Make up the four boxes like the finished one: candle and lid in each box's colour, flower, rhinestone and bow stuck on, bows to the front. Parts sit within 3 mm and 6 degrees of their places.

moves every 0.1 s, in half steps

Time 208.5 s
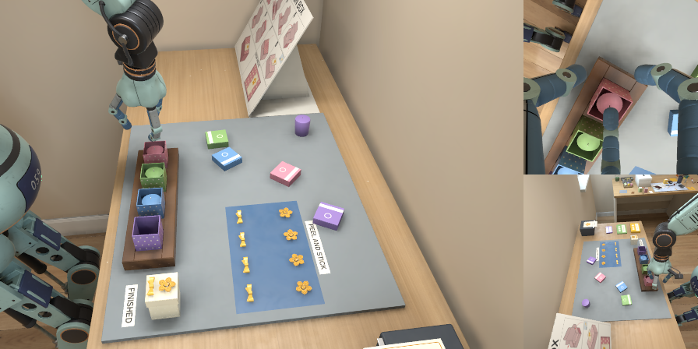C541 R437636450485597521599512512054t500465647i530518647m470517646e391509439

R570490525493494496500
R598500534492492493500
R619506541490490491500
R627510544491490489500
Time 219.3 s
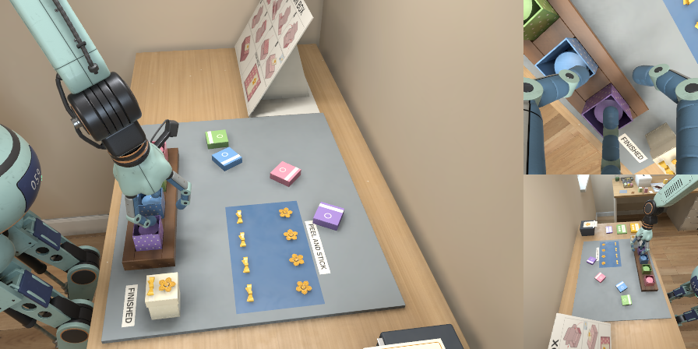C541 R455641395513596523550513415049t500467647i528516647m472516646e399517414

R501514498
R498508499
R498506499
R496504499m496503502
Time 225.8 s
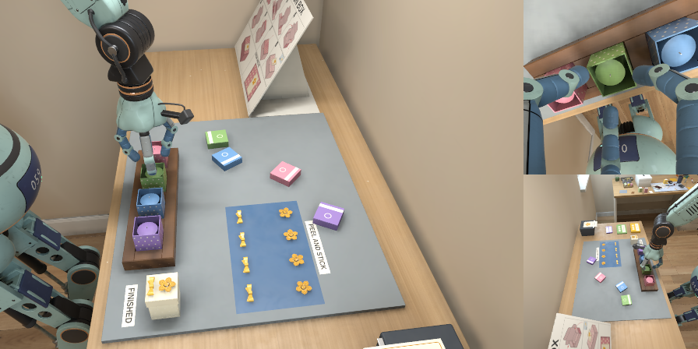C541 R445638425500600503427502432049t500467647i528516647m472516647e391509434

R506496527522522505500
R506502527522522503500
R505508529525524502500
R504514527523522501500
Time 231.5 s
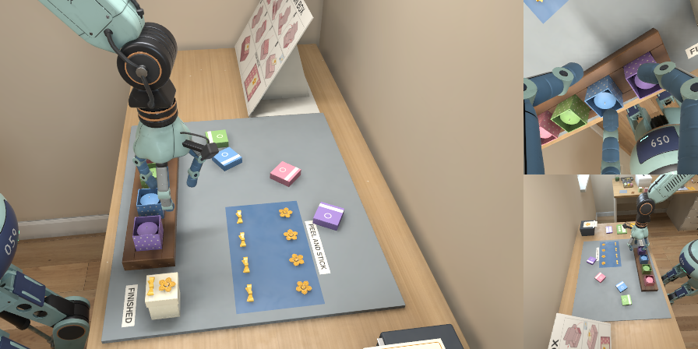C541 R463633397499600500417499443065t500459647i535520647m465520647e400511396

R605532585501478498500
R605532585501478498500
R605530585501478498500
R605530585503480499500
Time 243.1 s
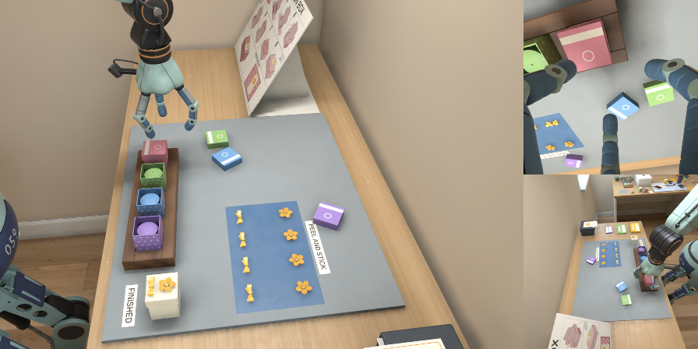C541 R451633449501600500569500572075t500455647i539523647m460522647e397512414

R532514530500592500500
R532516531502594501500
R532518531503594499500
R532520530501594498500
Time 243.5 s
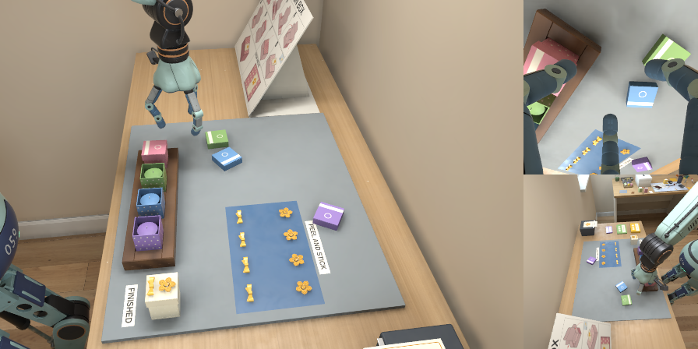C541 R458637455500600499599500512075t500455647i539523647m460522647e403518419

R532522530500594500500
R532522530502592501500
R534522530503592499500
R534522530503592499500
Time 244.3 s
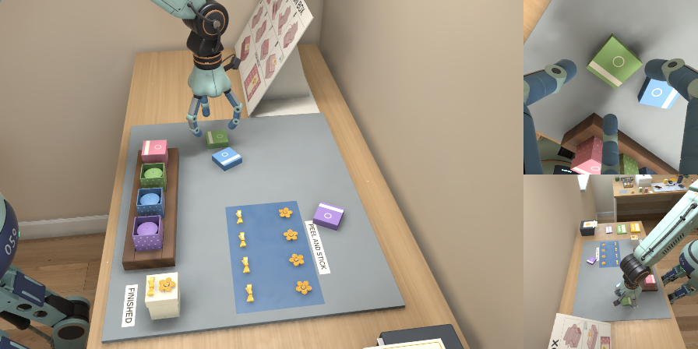C541 R472647468499600500532500405075t500455647i539523647m460522647e416533429

R510522509501528498500
R505512504501512498500
R502504501
hold
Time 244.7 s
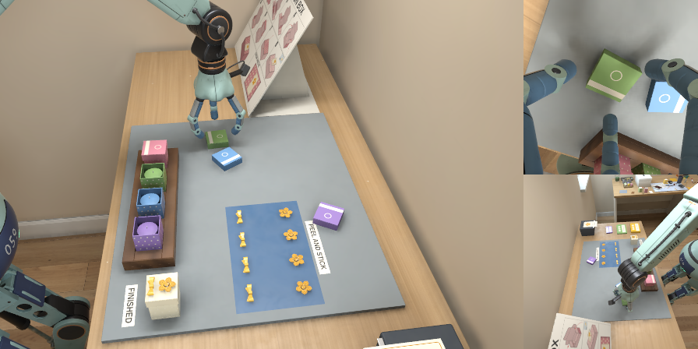C541 R474650470500600500519500402075t500455647i539523647m460522647e417535430

hold
R496508499500498500500
R496518499500496500500
R498526499
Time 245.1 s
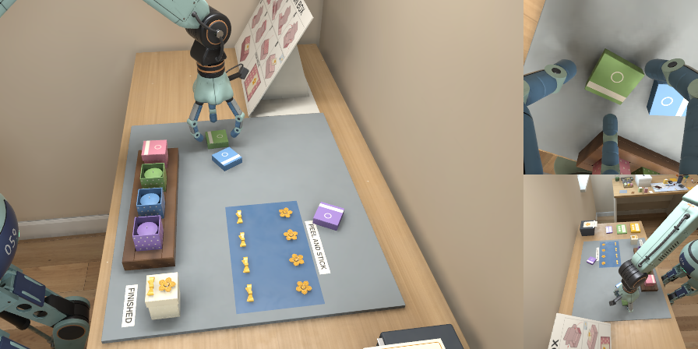C541 R473652469500600500520500402075t500455647i539523647m460522647e418536431

R501530498
R501524498
R500516500
R498508499
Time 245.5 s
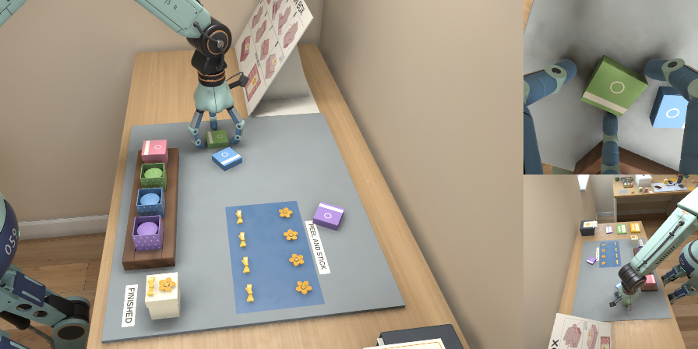C541 R473658469500600500521500402075t500455647i539523647m460522647e419538432

hold
R500500500
hold
Rt500505500i496498500m505498500
hold
Rt500505500i496498500
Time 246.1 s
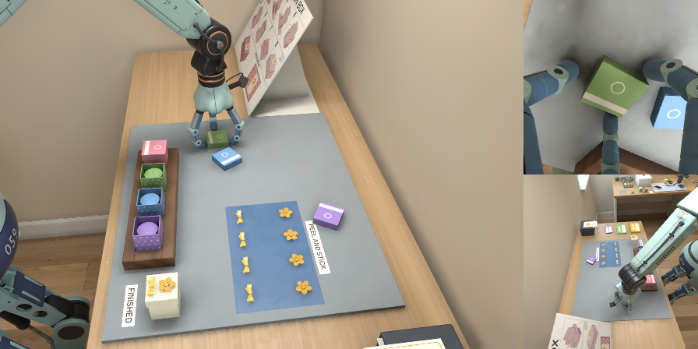C541 R473658469500600500521500402069t500458647i537521647m463521647e419538432

Rt500505500i495497500m505497500
Rt500505500i495497500m505497500
Rt500505500i495497500m505497500
Rt500505500i495497500m505497500
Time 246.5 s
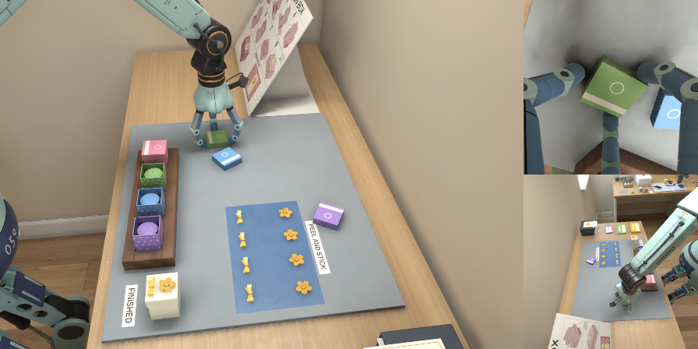C541 R473658469500600500521500402058t500464647i532518647m468518647e419538432

Rt500505500i499500500m501500500
Rt500505500m501500499
Rt500505500
Rt500505500
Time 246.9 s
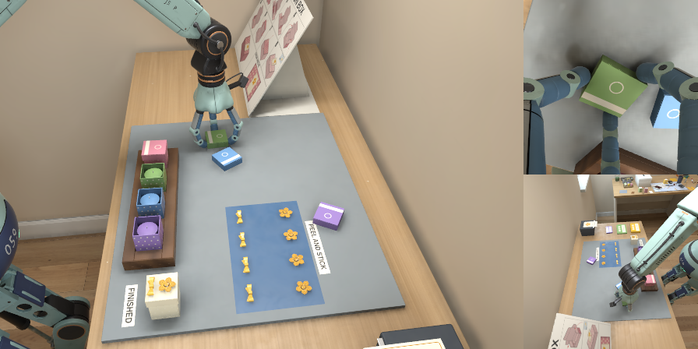C541 R473658469500600500521500402054t500469647i532518647m468518647e419538432

Rt500501500i498499500
Rt500503499i493496498m506497499
Rt500504498i490494497m509495498
Ri491495497
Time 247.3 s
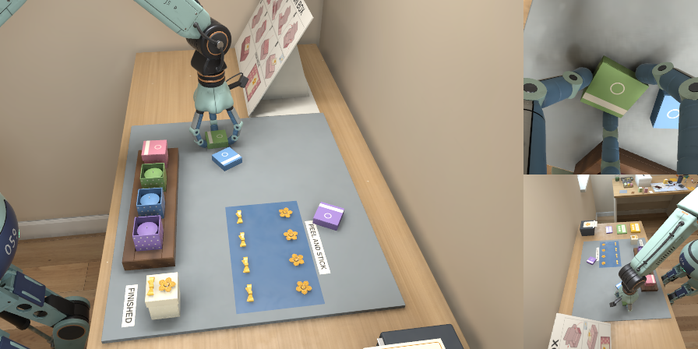C541 R473658469500600500521500402051t500471646i531518647m469517647e419538432

Ri492496498
Rm508497498
hold
hold
R497468495
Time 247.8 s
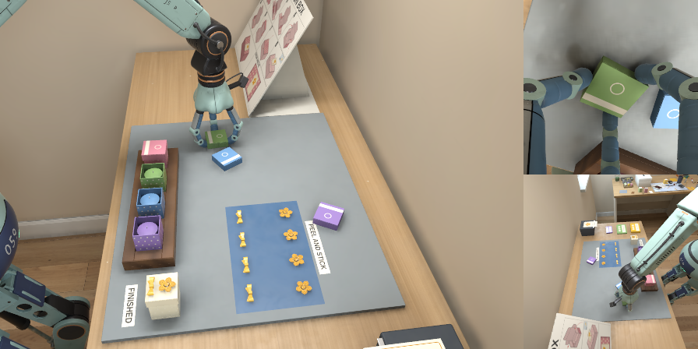C541 R473657469500600500521500402050t500471646i531517646m469517647e419538432

R493436489
R480420470500502500500
R468426450
R458438429499504502500
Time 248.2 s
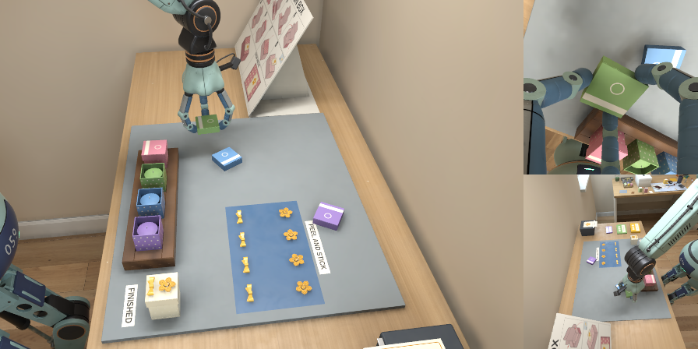C541 R469643463500600500520500402050t500471646i531517646m469517647e412527425

R448454414499506502500
R441472405499506502500
R438484400499506502500
R438490395
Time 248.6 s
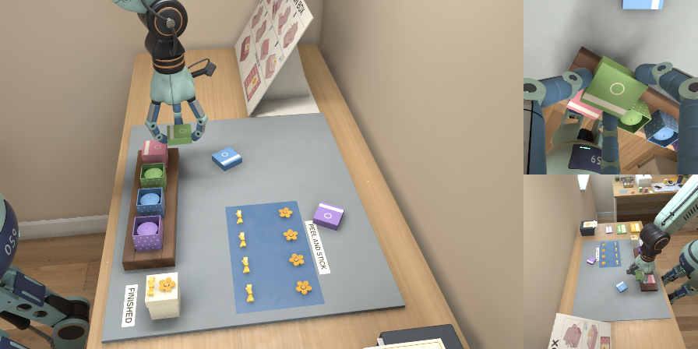C541 R455635440500600501515501401050t500471646i531517646m469517647e401514413

R437494397497504501500
R450504416497506501500
R465512440
R482514467i492498498
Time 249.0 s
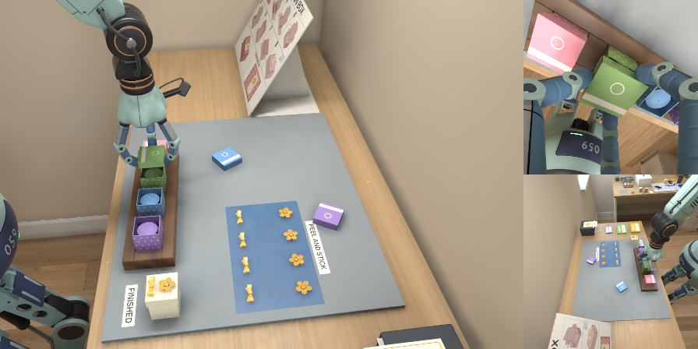C541 R445636424500600501512501401050t500471646i531517646m469517647e393508405

R493512489
R499508497
hold
R500500500
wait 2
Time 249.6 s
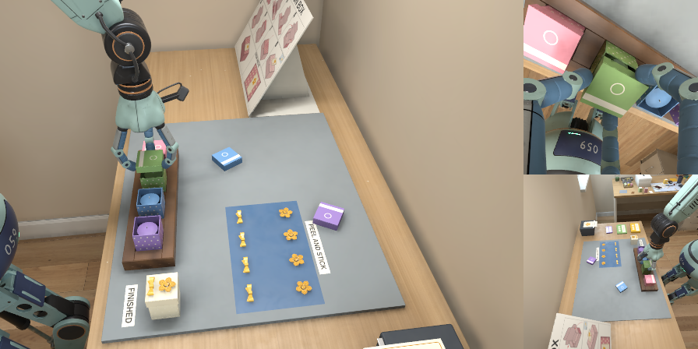C541 R444638423499600500512500401050t500472646i531518646m469517647e393508405

R503504505495502503500
R506508508489502507500
R508508509487502508500
R504508506489500509500i492497498m509498498
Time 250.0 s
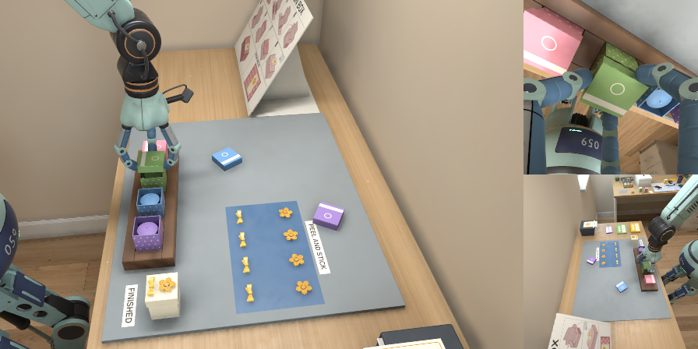C541 R445639424496600495511495401050t500472646i531518646m469517647e397510407

R501510503489500509500
R501512503491500508500
R501512503
R499508497
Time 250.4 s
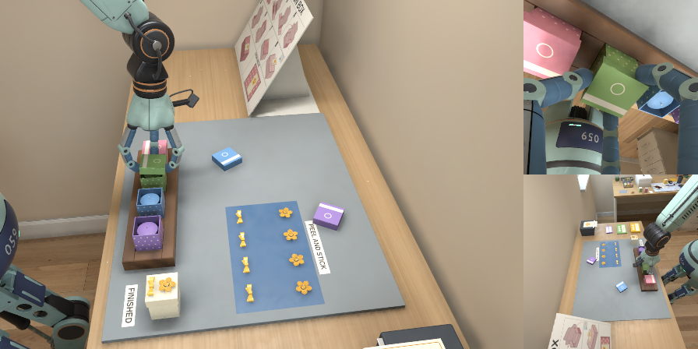C541 R445641425490599488512489401050t500472646i531518646m469517647e401513410

R496502494
R496502494505500497500
R496504494511500493500
R497506497514500490500
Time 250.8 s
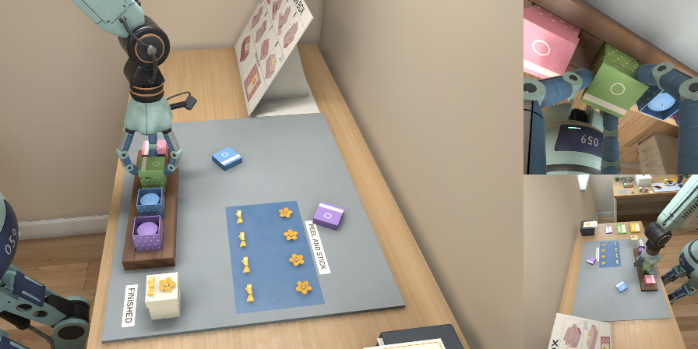C541 R445642424492599492512492401050t500472646i531518646m469517647e399512408

R497506497514500488500
R499508497512500489500
R501508498506500494500
R500510500503500497500
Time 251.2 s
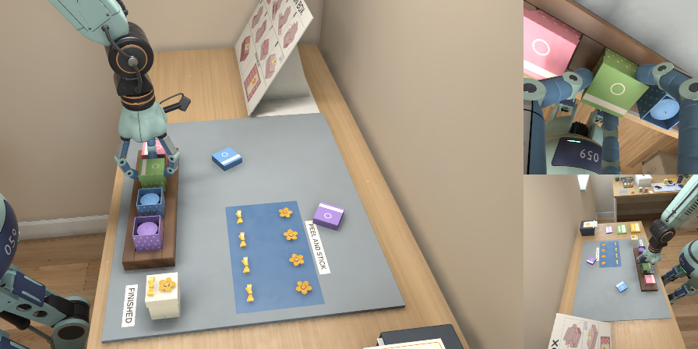C541 R444644424500600500511500401050t500472646i531518646m470517647e398511406

R500510500
R500510500
R500508500
R500506500
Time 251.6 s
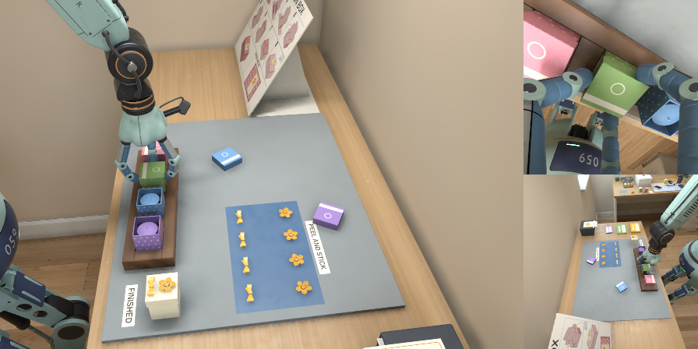C541 R444646424500600500511500401050t500472646i531518646m470517647e399511407

hold
hold
R500500500
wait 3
Rt500502499i493498498m507498498
Rt500501500i497499500m503499500
R502502501t500499500i501500500m499500500
Rt500497500i503502500m497502500
Rt500495500i504503500m496503500
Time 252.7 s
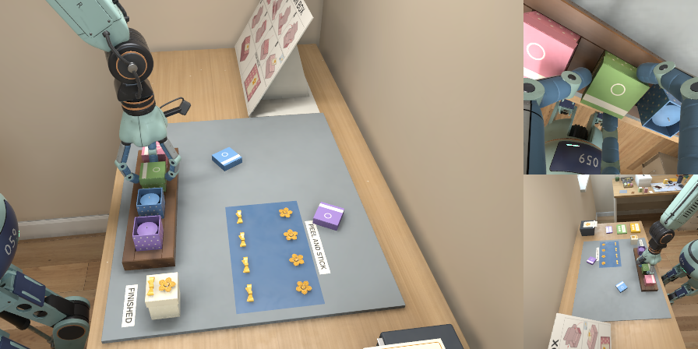C541 R445646424500600500511500401054t500470646i533518647m467518647e399511407

Rt500485500i510506500m490507500
Ri507504500m492505500
Ri503502500m496502500
Rt500494501
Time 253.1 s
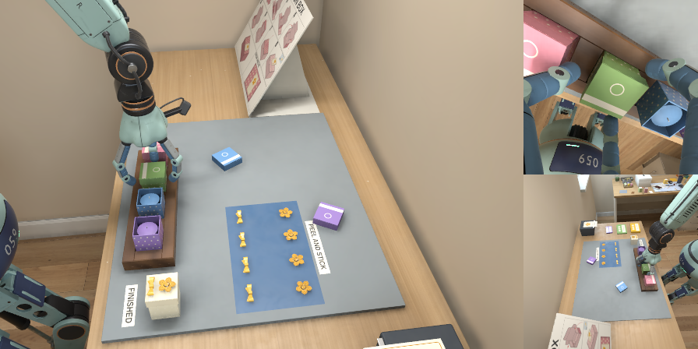C541 R445646424500600501511501401073t500459646i540523647m460523647e399511407

R499502502t500494501
Rt500494501
Rt500493501
R499498502t500493501
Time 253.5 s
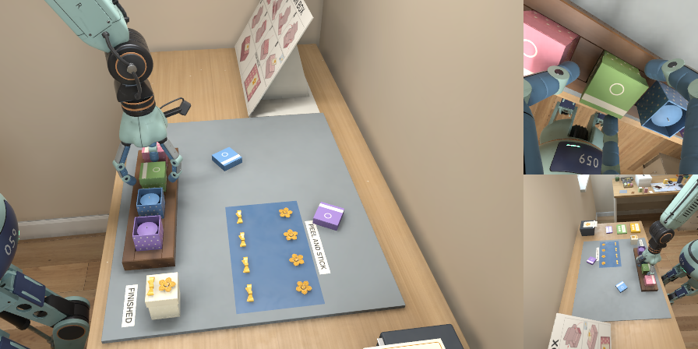C541 R445646424500600501511501401073t500458646i539523647m461523647e399511406

R501470504498492499500t500493501
R504440506498484499500t500493501
R513432511497468501500t500496500
R522444518499452502500t500501500
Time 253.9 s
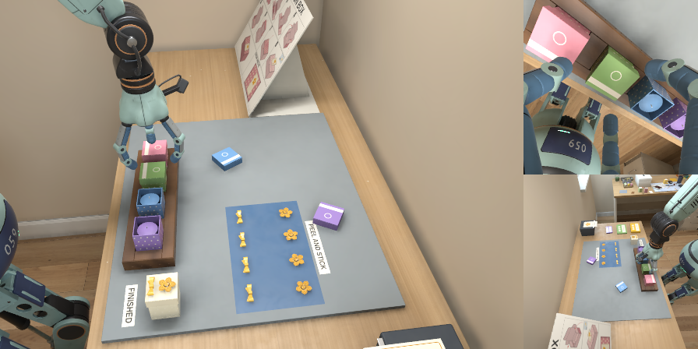C541 R447634425500600500529500404077t500450647i539523647m461523647e393508405

R532466525500442500500t500504499
R539484530500434500500
R544502531498426499500
R548514535498420499500t500501500
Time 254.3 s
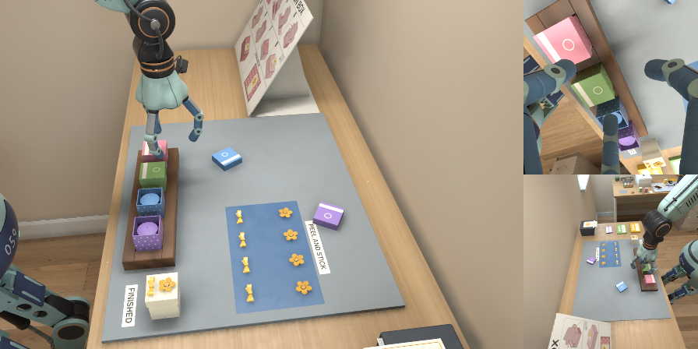C541 R455632432500600500572500431075t500454646i539523647m461523647e395510407

R549524535500418500500
R549528537500416500500
R549532537500416500500
R548532535501416498500
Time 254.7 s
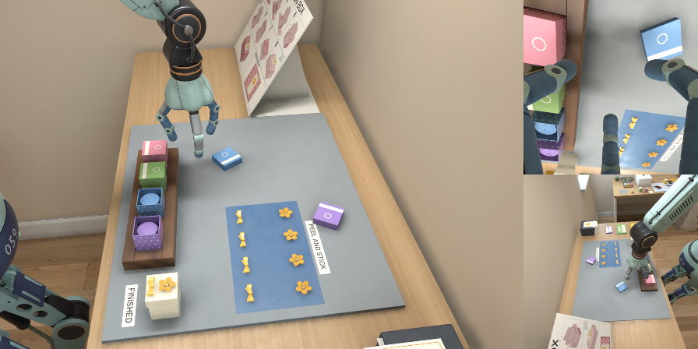C541 R466638440499600500599501487075t500455647i539523647m461523647e406517412

R548534535501416498500
R548536535500416500500
R548540535500418500500
R544542533501426498500
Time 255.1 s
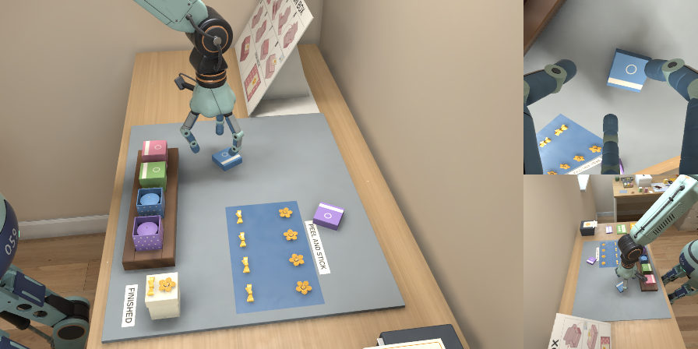C541 R476646447499600500588501547075t500455647i539523647m461523647e416527418

R530538523501448498500
R515528511501472498500
R505514504
hold
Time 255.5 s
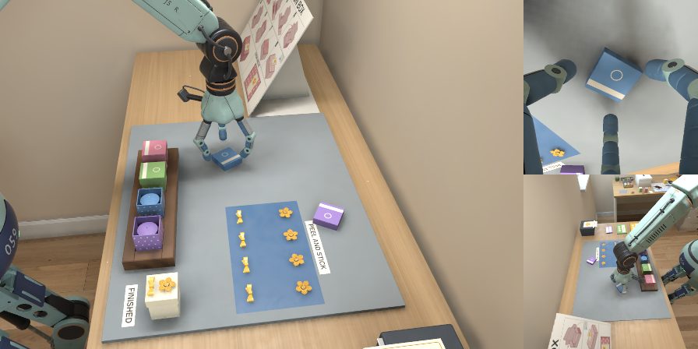C541 R480651450500600500578500563075t500455647i539523647m461523647e420533421

R500500500500500500500
hold
R500502500
R500508500
R501516498
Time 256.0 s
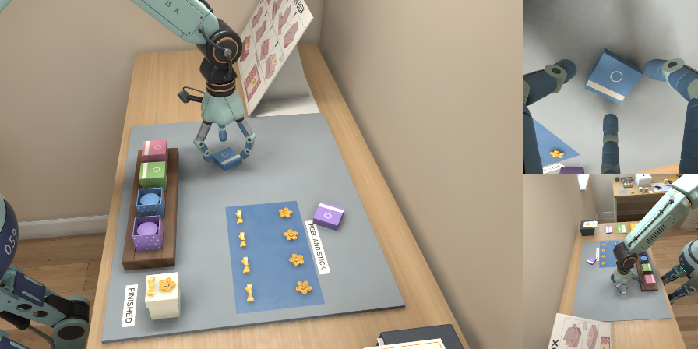C541 R480652450500600500578500563075t500455647i539523647m461523647e420533421

R501522498
R500526500
R500524500
R500518500
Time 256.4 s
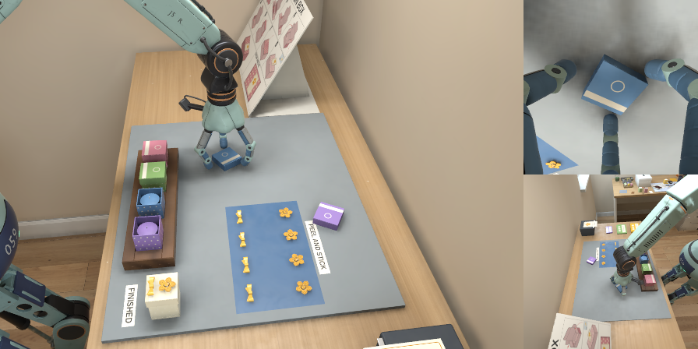C541 R480657449500600500578500563075t500455647i539523647m461523647e422536422

R500510500
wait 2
Rt500505500i496498500m504498500
hold
Rt500505500i496497500m505498500
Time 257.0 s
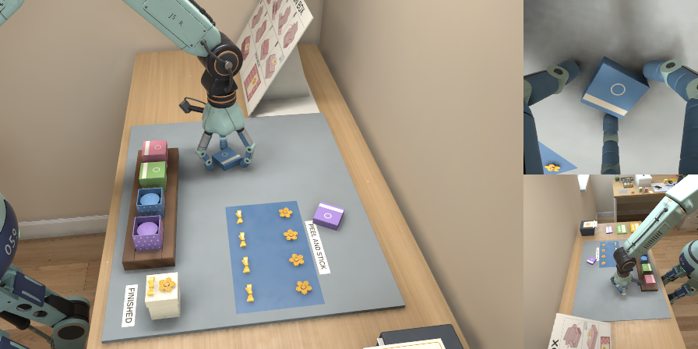C541 R480658449500600500578500563069t500458647i537521647m463521647e423536422

Rt500505500i496497500m505498500
Rt500505500i496497500m505497500
Rt500505500i495498500m504497500
Rt500505500i495498500m504497500
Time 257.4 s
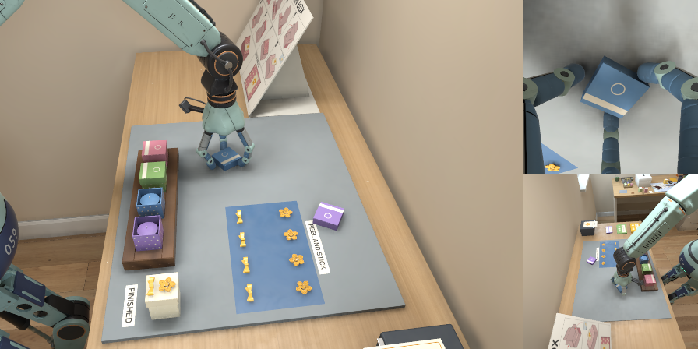C541 R480658449500600500578500563058t500464647i533518647m468519647e423536422

Rt500505500i495498500m501499500
Rt500505500i500501500
Rt500505500i500501500
Rt500505500m501501500
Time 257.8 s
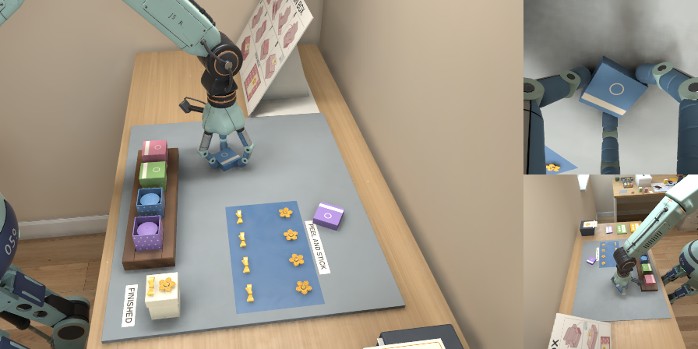C541 R480658449500600500578500563054t500469647i531518647m467518647e423536422

Rt500505500
Rt500501499i497498499m503499499
Rt500503499i492495498m508495498
Rt500503498i490494497m509494497
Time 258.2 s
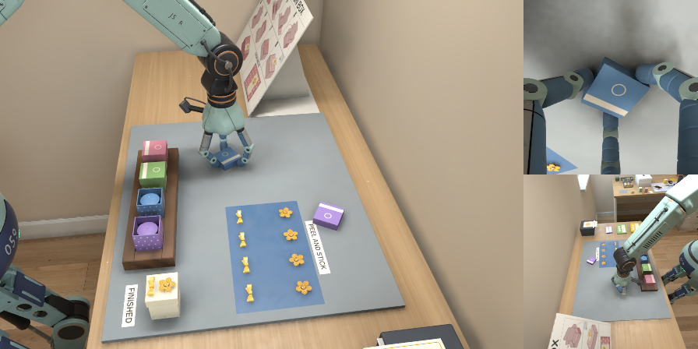C541 R480658449500600500578500563050t500472646i531517647m469517647e423536422

Rt500504499i491496498
Ri492497498m508497498
hold
hold
R487484483500522500500
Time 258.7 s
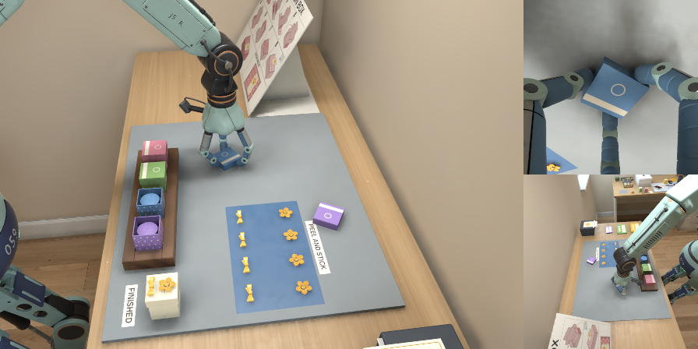C541 R480658449500600500578500563049t500472646i531517647m469517646e423536422

R475468467500546500500
R465458453500562500500
R461454445500572500500
R461450445500574500500
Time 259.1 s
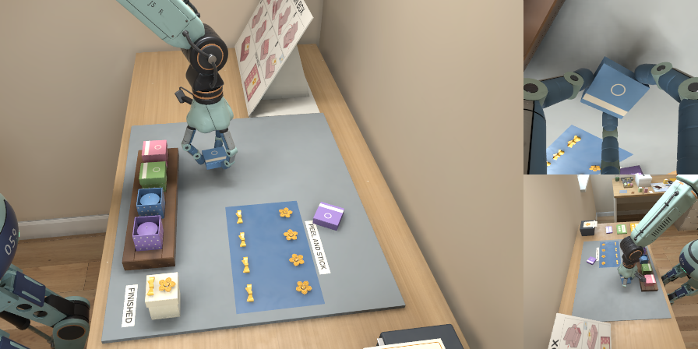C541 R473650440500600500597500524049t500472646i531517647m469517646e416526416

R461450445499576502500
R459450445499576502500
R459452445501576503500
R460452443502576501500
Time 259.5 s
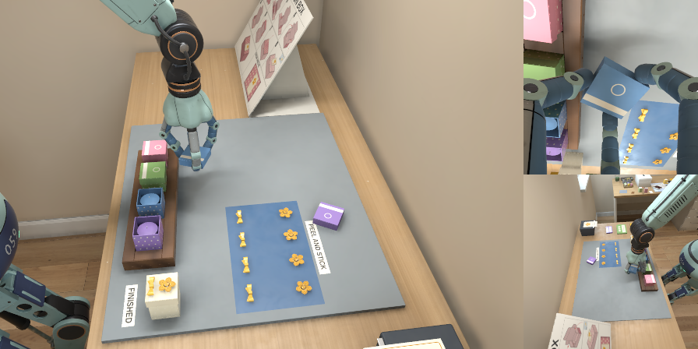C541 R464639428500600500594500467049t500472646i531517647m469517646e405516408

R460454443500576500500
R459458445499576502500
R457464444499576502500
R459476445499574502500i492498498
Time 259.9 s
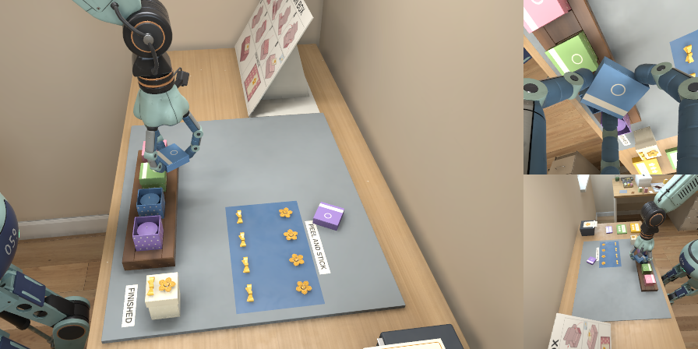C541 R455630416500600501561500421049t500472646i531517647m469517646e393508401

R462490448499568502500
R468508456499558502500
R477526467500544500500
R486544479500532500500
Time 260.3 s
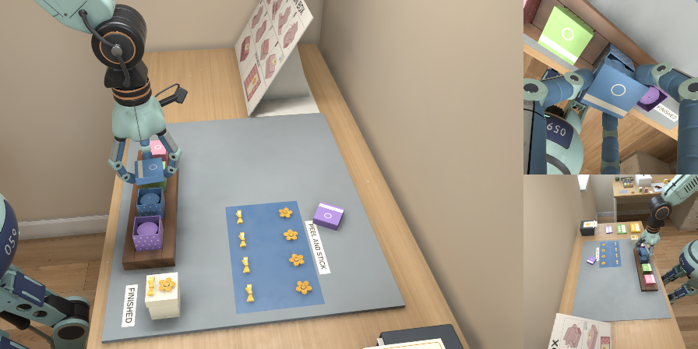C541 R448631406500600501522501402049t500472646i530517647m469517646e389505398

R493548489498520499500
R497532495498510499500
hold
hold
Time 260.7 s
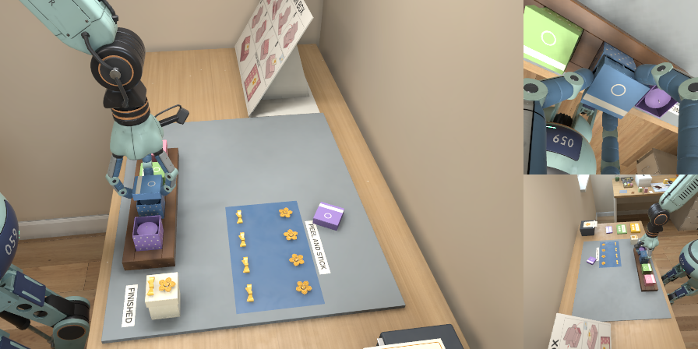C541 R447638405500600500512500401049t500472646i530517647m469517646e393507398

hold
R499500502499500502500
R501504504496500505500
R504508508493498508500
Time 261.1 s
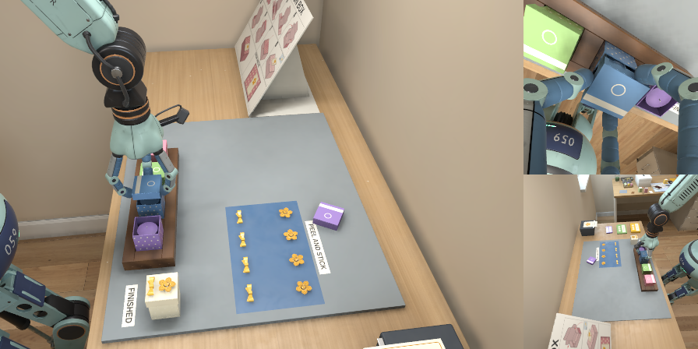C541 R447638405499600500512500401049t500472646i530517647m469517646e394508398

R505510510491498510500
R503510509489500509500
R503510505489500509500
R501510503491500508500
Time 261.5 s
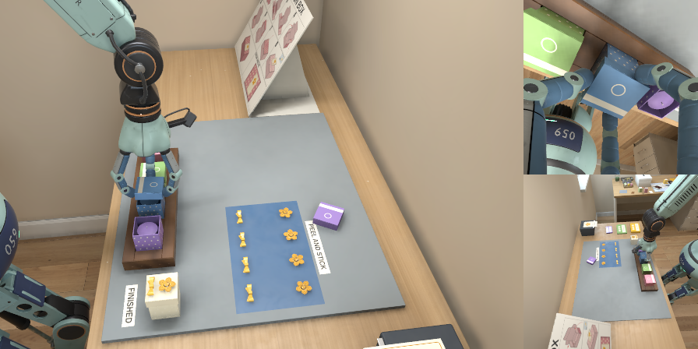C541 R447640406492599491513492401049t500472646i530517647m469517646e399511401

R502510501494500504500
R498508499
R497506497
R496502494503500499500
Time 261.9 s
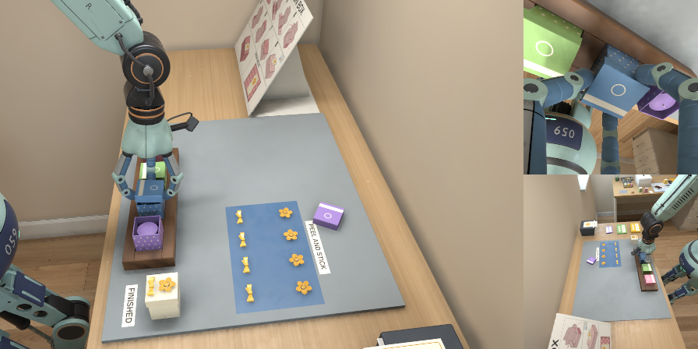C541 R447642406490599489513490401049t500472646i530517647m469517646e401512402

R496502494508500494500
R496506494512500489500
R497508497514500488500
R499508497514500490500
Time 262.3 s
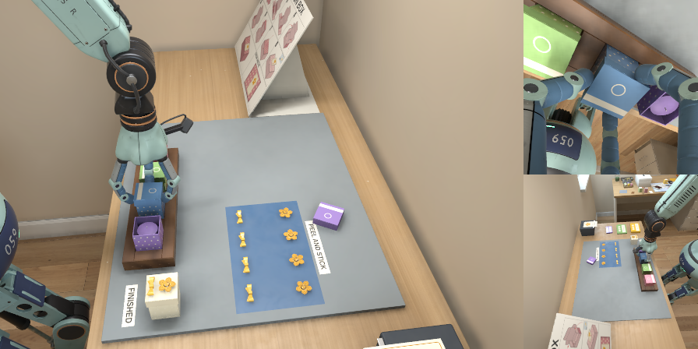C541 R446643405496600497513497401049t500472646i530517646m469517646e399510400

R499508497508500494500
R500508500503500497500
R499508502503500499500
R500510500
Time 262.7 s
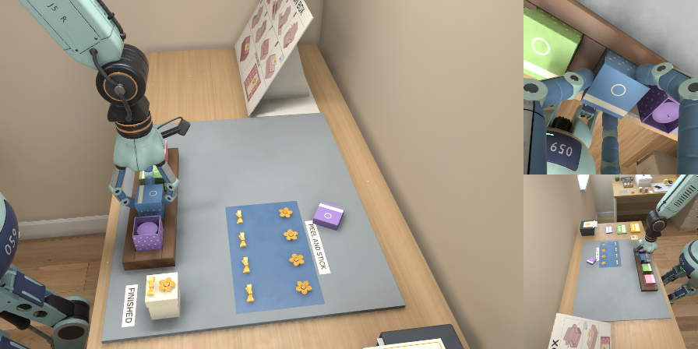C541 R446645405499600501513501401049t500473646i530517646m469517646e399510399

R500510500
R500508500
R500504500
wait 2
R500500500
hold
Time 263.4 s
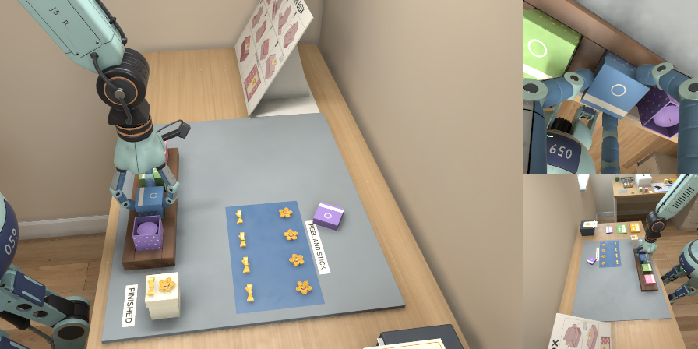C541 R446646405499600501513501401049t500473646i530517646m469517646e400511399

hold
hold
R500500500
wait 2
Ri492499498m508498498
Ri493499499m507499499
R500502500t500501500i497499500m503499500
R500504500t500499500i501500500m499500500
Rt500497500i502501500m498501500
Rt500495500i504502500m496502500
Rt500484500i511507500m489507500
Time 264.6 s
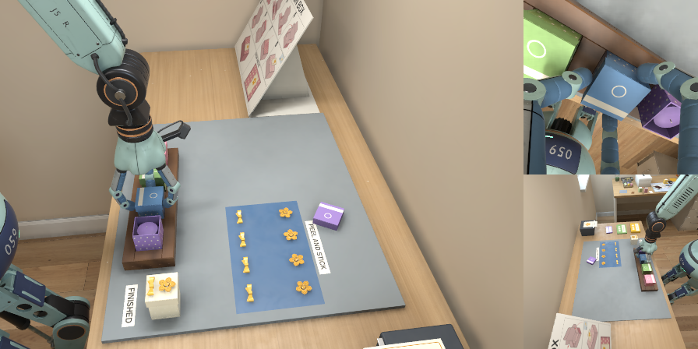C541 R446646405499600501513501401054t500470646i533519647m467518647e400511399

Rt500485500i509506500m491506500
Ri504503500m497503500
Rt500493500
Rt500493501
